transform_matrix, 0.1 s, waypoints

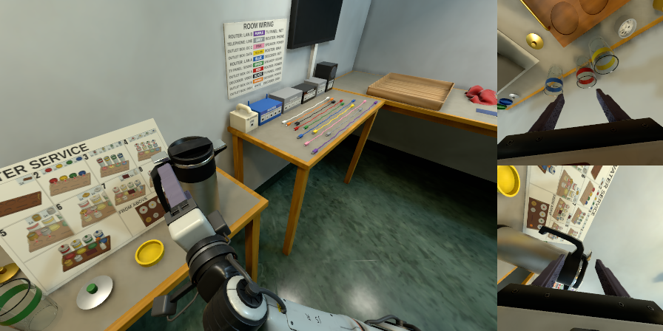R 494 46 253, 96 29 0, -8 25 97, 76. L 593 642 203, 63 6 -78, -9 100 1, 80. Base. Head -14 38. Camera 154 -22 547, 77 -19 -61, -24 -97 0
right matrix: -0.277 -0.075 0.958 0.494 0.925 0.249 0.287 0.046 -0.260 0.965 0.000 0.253; gripper: 0.076
left matrix: -0.773 -0.093 0.627 0.593 -0.068 0.996 0.064 0.642 -0.631 0.007 -0.776 0.203; gripper: 0.080
base: 0.000 0.000 0.000
head: -0.244 0.659

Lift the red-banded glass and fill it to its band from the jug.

right matrix: -0.296 -0.080 0.952 0.487 0.919 0.249 0.307 0.056 -0.261 0.965 0.000 0.253
left matrix: -0.773 -0.115 0.624 0.576 -0.088 0.993 0.074 0.654 -0.628 0.002 -0.778 0.202
base: 0.005 0.000 -0.013
head: -0.240 0.658
